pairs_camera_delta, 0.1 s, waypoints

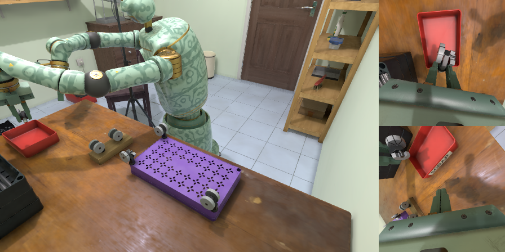R -555 -119 903, -3 99 11, -46 -11 88, 0. L -604 -33 763, -7 78 62, 78 -35 53, 20. Base. Camera 549, 0 -82 -57

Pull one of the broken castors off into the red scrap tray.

R: position x=+0 y=+0 z=+0 rotation rx=+0.9 ry=+0.0 rz=+0.0 grip=+5 | L: position x=+0 y=+57 z=+40 rotation rx=+0.2 ry=-0.3 rz=-0.3 grip=-20 | base forward=+0 left=+0 turn_left=+0.0
